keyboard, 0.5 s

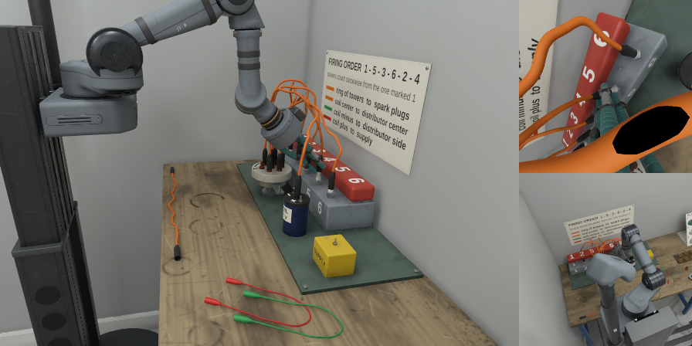R 179 361 986, 67 70 25, -3 36 -93, 20. Base. Camera 515, 1 37 93, 100 -3 0

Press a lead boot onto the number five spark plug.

> f6 x9
